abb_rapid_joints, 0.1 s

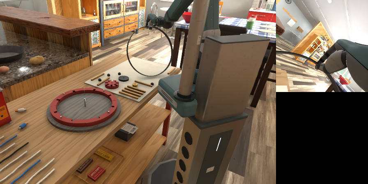R joints -2 8 127 -38 0, 647 41 336, 71 3 -70, 70 3 71, 0, tips 16 38 124, 17 49 125, 6 45 63. Torso joints 635. Base. Camera -662 643 617, 80 -34 -49, -37 -93 5
MoveAbsJ [-2.5,8.3,127.1,-37.7,-0.2], vmax, fine, tool0;
g_MoveTo 0.0;
Set_thumb [15.5,37.7,124.3];
Set_index [16.9,49.5,124.7];
Set_middle [6.4,44.8,62.5];
Set_torso [635.0];
Set_base [0.0,0.0,0.0];

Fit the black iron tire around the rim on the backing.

MoveAbsJ [-3.8,0.4,129.4,-31.6,-0.3], vmax, fine, tool0;
Set_thumb [21.5,78.3,100.4];
Set_index [25.3,13.1,99.9];
Set_middle [6.4,44.8,62.4];
